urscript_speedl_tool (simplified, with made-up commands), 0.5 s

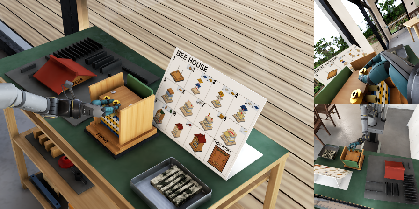R -135 958 1267, 76 14 64, 65 -3 -76, 9, tips 13 24 104, 13 54 105, 6 37 54. Base. Camera 1131, 0 60 80, 100 -1 0

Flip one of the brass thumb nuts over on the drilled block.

speedl(in_tool([0.029, 0.003, -0.003, -0.02, 0.05, -1.27]), a=5)
rq_move(255)
set_thumb([0.000, 0.000, 0.000])
set_index([0.000, 0.000, 0.000])
set_middle([0.000, 0.002, -0.003])
set_base([0.000, 0.000, 0.000])
